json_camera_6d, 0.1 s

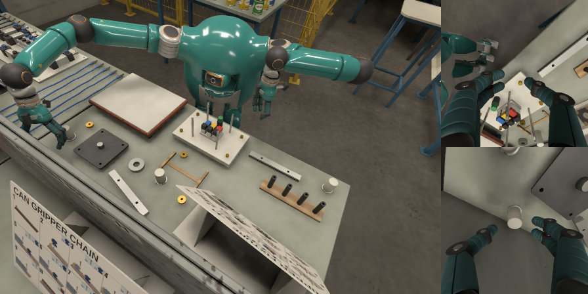R -596 -12 785, -5 81 58, 99 -2 12, 58, tips 0 -38 145, 12 37 147, -12 37 147. L 157 -137 902, -8 61 79, 22 78 -58, 32, tips 0 25 145, 12 -25 147, -12 -24 146. Base. Camera 765, 8 -61 -79
{"right": {"position": [-0.596, -0.012, 0.785], "rotation": [-0.111, -0.580, 0.807, 0.992, -0.021, 0.121], "gripper": 0.058, "thumb": [0.000, -0.038, 0.145], "index": [0.012, 0.037, 0.147], "middle": [-0.012, 0.037, 0.147]}, "left": {"position": [0.157, -0.137, 0.902], "rotation": [0.973, -0.120, 0.198, 0.215, 0.783, -0.583], "gripper": 0.032, "thumb": [0.000, 0.025, 0.145], "index": [0.012, -0.025, 0.147], "middle": [-0.012, -0.024, 0.146]}, "base": [0.000, 0.000, 0.000]}

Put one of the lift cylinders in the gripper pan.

{"right": {"position": [-0.590, 0.006, 0.784], "rotation": [0.006, -0.576, 0.817, 0.996, 0.075, 0.046], "gripper": 0.057, "thumb": [0.000, -0.038, 0.146], "index": [0.012, 0.037, 0.147], "middle": [-0.012, 0.037, 0.147]}, "left": {"position": [0.157, -0.137, 0.902], "rotation": [0.973, -0.120, 0.198, 0.215, 0.784, -0.583], "gripper": 0.033, "thumb": [0.000, 0.025, 0.145], "index": [0.012, -0.025, 0.147], "middle": [-0.012, -0.025, 0.146]}, "base": [0.000, 0.000, 0.000]}
